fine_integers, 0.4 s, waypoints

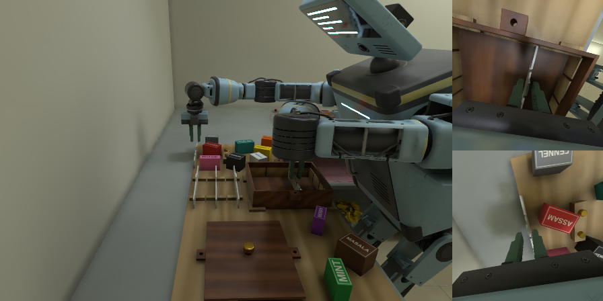R 644 -367 95, 0 -1 -100, -100 0 0, 19. L 277 -85 64, 0 -1 -100, -100 0 0, 18. Base. Camera 558 754 511, -4 -92 -39, -100 4 2
64438,-36658,9508,22198,-22150,158,1938,27666,-8540,6380,22147,-22191,177,1822,0,0,0

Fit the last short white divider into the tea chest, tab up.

64307,-36686,6190,22171,-22284,48,1938,27598,-8560,11356,22142,-22184,167,1822,-3,-1,0
